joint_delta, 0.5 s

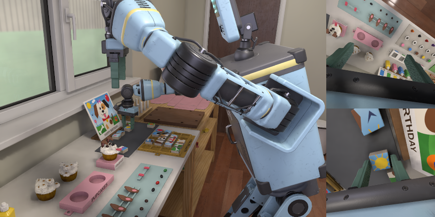R joints 83 48 -62 59 71 -87 123, 573 -477 24, -1 -1 -100, 90 -44 0, 43. L joints 138 32 -82 78 109 -115 52, 504 202 437, 0 0 -100, 0 100 0, 110. Torso joints 453. Base. Camera 365 1017 605, 1 -95 -30, -100 -1 2

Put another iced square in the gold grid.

R495501501502499508501493
